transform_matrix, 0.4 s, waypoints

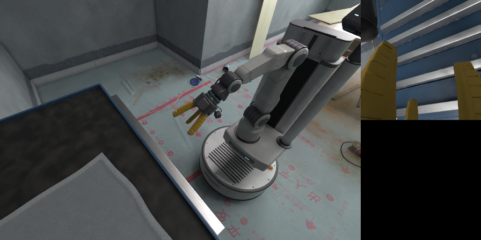R 476 -112 839, 74 -20 -65, 26 97 0, 84. Camera 770 229 1372, -42 -51 -75, -79 62 2
matrix: -0.624 0.261 0.737 0.476 0.170 0.965 -0.199 -0.112 -0.763 0.001 -0.646 0.839; gripper: 0.084

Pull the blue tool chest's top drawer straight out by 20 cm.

matrix: -0.290 0.193 0.937 0.536 0.321 0.942 -0.095 -0.048 -0.901 0.273 -0.336 0.886; gripper: 0.081
